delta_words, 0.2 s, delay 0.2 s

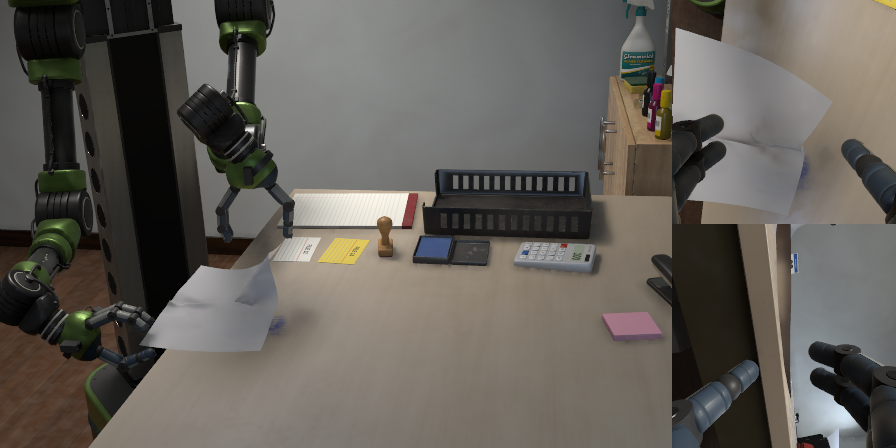R -366 710 1341, 98 0 -18, 0 -100 0, 39, tips 0 -29 146, 12 28 147, -12 28 147. L -175 587 1497, 0 100 0, 100 0 -7, 92, tips 0 55 146, 12 -55 147, -12 -53 147. Camera 714, -2 36 93, 100 6 0

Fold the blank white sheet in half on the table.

R right 22 near 4 tipaway 0 open 1t500500501i500500500m500500500 L away 1 close 35t500481500i500518500m500519500
